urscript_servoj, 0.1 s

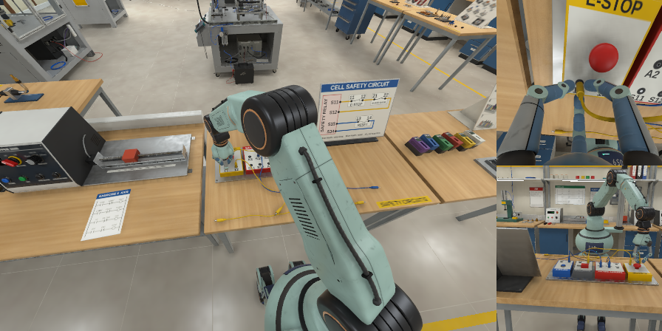R joints -24 44 80 -5 49 139, 525 242 77, 1 0 -100, -38 -93 0, 18, tips 0 -17 147, 15 9 146, -15 8 147. Torso joints 275. Base. Camera 45 200 716, 58 -8 -81, -14 -99 0
servoj([-0.4198, 0.7663, 1.3942, -0.0797, 0.8534, 2.4282])
rq_move(223)
set_thumb([0.000, -0.017, 0.147])
set_index([0.015, 0.009, 0.146])
set_middle([-0.015, 0.008, 0.147])
set_torso([0.275])
set_base([0.000, 0.000, 0.0000])

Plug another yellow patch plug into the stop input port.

rq_move(239)
set_thumb([0.000, -0.011, 0.147])
set_index([0.011, 0.006, 0.146])
set_middle([-0.010, 0.006, 0.147])
set_base([0.000, 0.000, -0.0001])
